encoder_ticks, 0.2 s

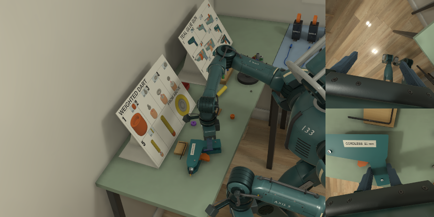R joints 105 43 -101 111 -79 87 -109, 419 -161 872, -1 -1 -100, -9 -100 1, 35. L joints 144 54 -126 90 119 -100 29, 440 346 1043, 0 0 -100, 0 -100 0, 110. Torso joints 262. Base. Camera 637 961 2068, -3 -76 -65, -99 13 -10
3247,2537,902,3308,1145,3033,813,35,3683,2666,614,3071,3397,905,2374,110,262,0,0,2048

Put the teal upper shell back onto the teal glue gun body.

3240,2536,896,3313,1131,3026,818,0,3683,2666,614,3071,3397,905,2374,110,262,0,0,2048
